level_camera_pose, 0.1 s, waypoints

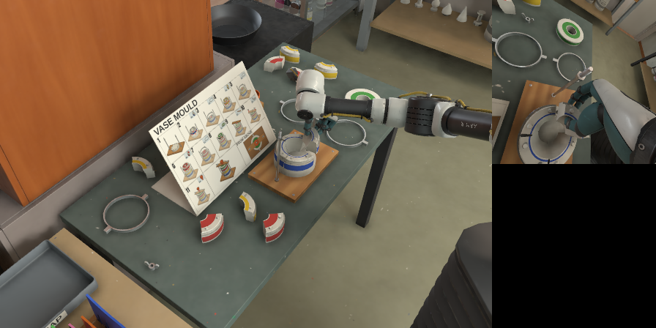R 214 1017 1119, -23 97 -8, 83 24 51, 24, tips 15 27 124, 24 66 125, 6 66 125, -10 43 56, -22 42 51. Base. Camera 1148, 0 72 69, 100 0 0
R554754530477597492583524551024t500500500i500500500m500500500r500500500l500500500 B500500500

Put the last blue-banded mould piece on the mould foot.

R554757530477597493582524552010t502519494i498489497m500491497
